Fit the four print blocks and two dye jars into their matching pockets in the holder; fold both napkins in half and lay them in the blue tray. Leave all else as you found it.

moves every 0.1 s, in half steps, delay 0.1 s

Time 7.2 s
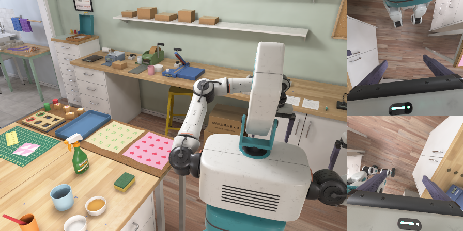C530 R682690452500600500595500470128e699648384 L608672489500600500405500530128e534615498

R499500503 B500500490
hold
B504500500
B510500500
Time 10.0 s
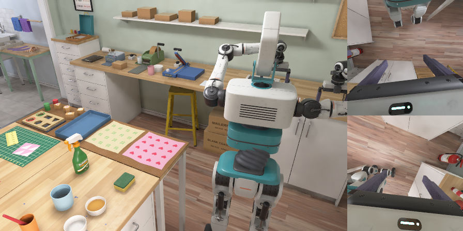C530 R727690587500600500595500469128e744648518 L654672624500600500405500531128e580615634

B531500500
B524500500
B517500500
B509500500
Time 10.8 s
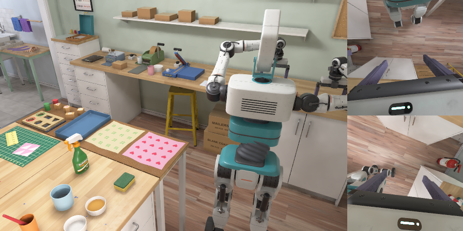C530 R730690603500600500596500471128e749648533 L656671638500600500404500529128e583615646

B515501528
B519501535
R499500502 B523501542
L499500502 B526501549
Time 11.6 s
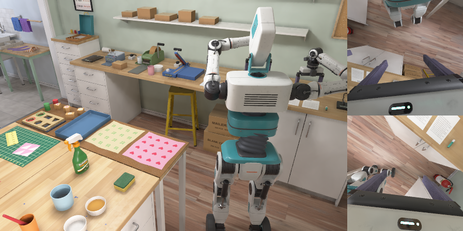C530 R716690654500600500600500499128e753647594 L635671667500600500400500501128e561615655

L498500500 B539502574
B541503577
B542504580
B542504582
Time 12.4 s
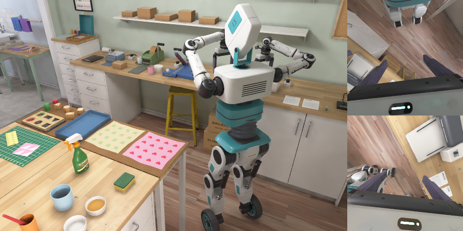C530 R659690728500600500589500546128e720647692 L582672702500600500411500454128e522615656

B542503581
B541503578
B539503575
B537503571
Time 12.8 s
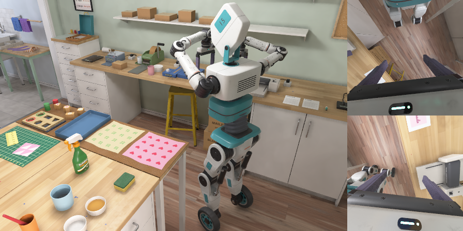C530 R620690752500600500576500565128e688647731 L551672708500600500424500435128e504615650

B535503567
B533502563
B530501557
R503500500 B527501551
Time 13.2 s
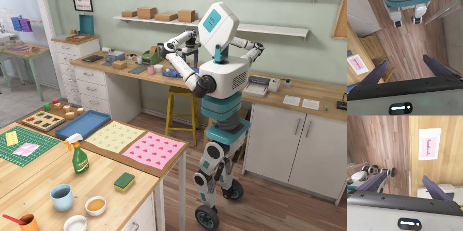C530 R581690765501600500560500580128e656647757 L523672707500600500440500420128e491615642

B523501545
L502500499 B519501538
B516500531
L503500501 B513500524
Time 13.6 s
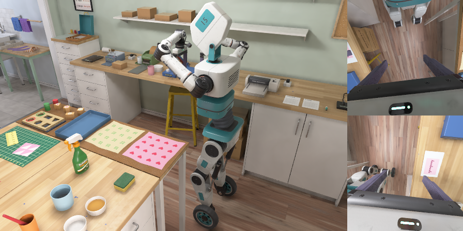C530 R563690768500600500552500585128e634647769 L510672705500600500448500414128e484615635

B509500516
R503500501 B504500508
B503500502
B507500500
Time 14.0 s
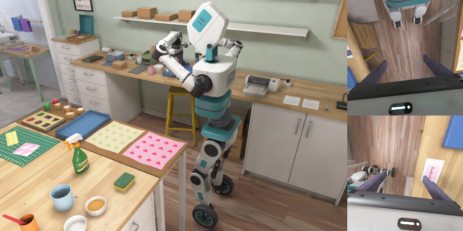C530 R557690769500600500549500587128e628648772 L506672704500600500451500413128e482615634

R500500500 B515500500
L497502502 B524500500
B532500499
B539500499
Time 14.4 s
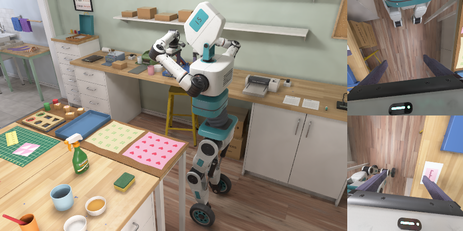C530 R547690774500600500549500587128e620648776 L497671710500600500451500413128e474615639

B545500500
B551500500
B557500499
B561500499
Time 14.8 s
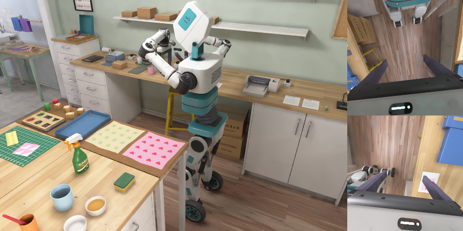C530 R528690786500600500550500587128e601648787 L477671721500600500451500413128e455615649

B565500499
B568500499
B570500499
B570500500
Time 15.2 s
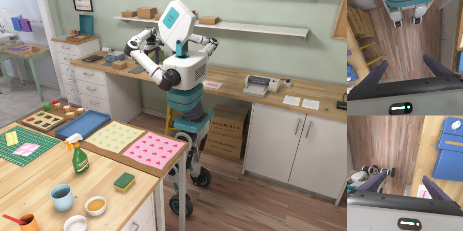C530 R505690799500600500550500587128e576648802 L454672734500600500450500413128e429615664

B570500500
B570500499
B569500499
B566500499
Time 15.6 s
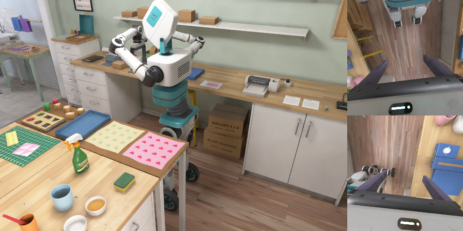C530 R479690814500600500550500587128e550648817 L428672750500600500450500413128e403615680

B561500499
B557500499
B552500500
B546500500
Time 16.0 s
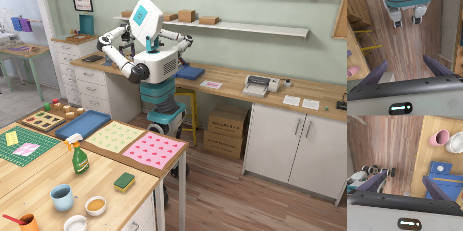C530 R457690827500600500550500587128e528648829 L406672763500600500450500413128e381615693

B539500499
B532500499
B525500500
B517500500
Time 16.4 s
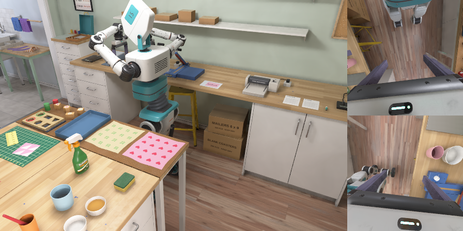C530 R444690834500600500550500586128e515648837 L393672770500600500450500413128e368615700

B509500500
B503500502
B501500507
B503500514
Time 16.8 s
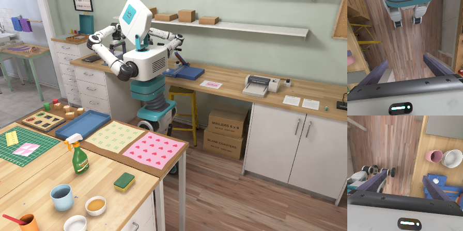C530 R441690835500600500549500587128e512648838 L391671770500600500451500413128e366615700

B505500522
R496500500 B507500529
R497500499 B508500536
B510500543
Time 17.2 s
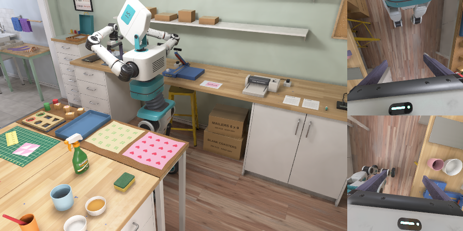C530 R426690834500600500541500591128e499647843 L382672765500600500460500409128e365615694

L497500499 B511501550
B512501556
R497500499 B513501561
B514501566
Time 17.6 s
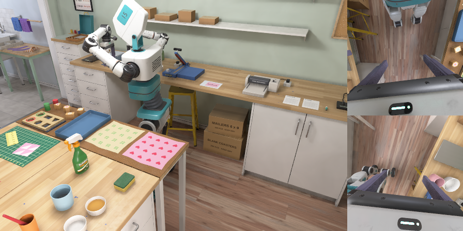C530 R403690829500600500526500596128e471647850 L370672754500600500474500404128e364615680

B515501570
B516501574
B517501578
B518501580
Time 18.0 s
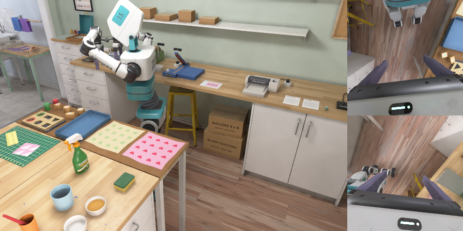C530 R372690816500600500504500600128e433647851 L356672736500600500496500400128e366615662

B518501582
B518501583
B518502584
B518502583
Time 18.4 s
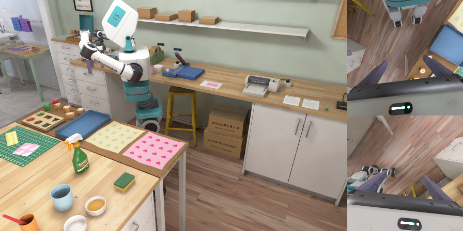C530 R341690794500600500479500598128e391647843 L346672712500600500521500402128e374615643

L500500498 B517501582
B517501581
B517501579
B517501576
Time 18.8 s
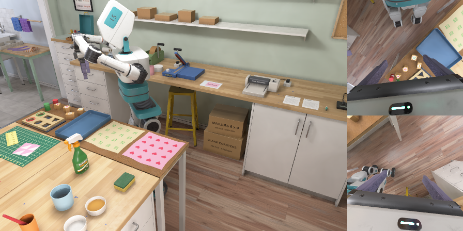C530 R314690761500600500453500588128e354647825 L342672683500600500547500412128e386615626

B516501572
B515501568
B513501563
B512501558
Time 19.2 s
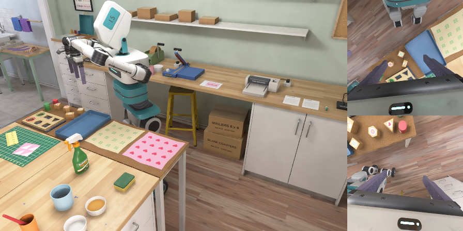C530 R302690736500600500438500579128e326647803 L343672665500600500562500421128e399615615

B511501552
B510500545
L499500501 B509500539
R500500503 B507500532
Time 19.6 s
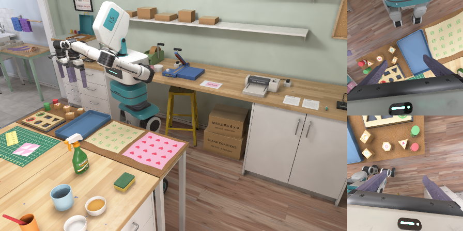C530 R296690715500600500428500569128e310647784 L347672650500600500572500431128e409615609

B505500525
L501500501 B504500517
R500500503 L500500503 B502500510
hold
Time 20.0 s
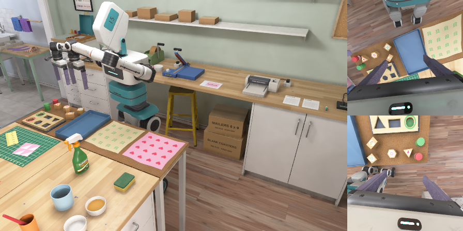C530 R295690707500600500424500565128e305648777 L349672645500600500576500435128e413615607

R501500502
hold
hold
hold
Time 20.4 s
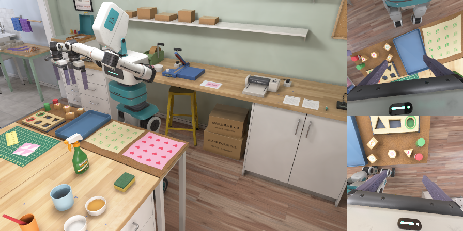C530 R295690707500600500424500565128e305648777 L349672645500600500576500435128e413615608

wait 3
R499502498
R497502497501502502500
R497504497503504503500
R496506495503506503500
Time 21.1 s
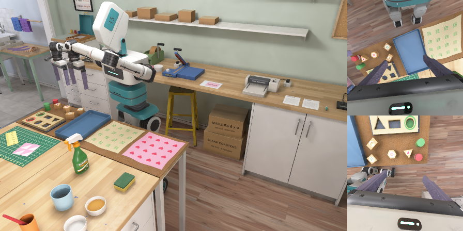C530 R295691706499600501425499566128e305647776 L349672645500600500576500435128e413615608

R494508492503508503500e494500492
R492510491503508503500e492498488
R494512490503508503500e492498488
R494512487502508506500e491500487
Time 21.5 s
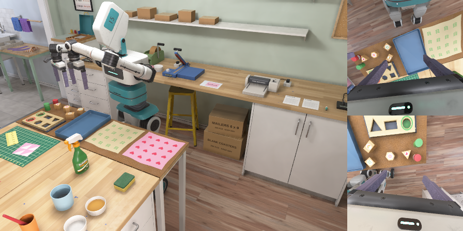C530 R293693705497600503429495570128e303646774 L349672645500600500576500435128e413615608

R494516484502508506500e490498482
R496518480503508503500e489496481
R496520477503508503500e487500482
R499524474500508503500e487504479
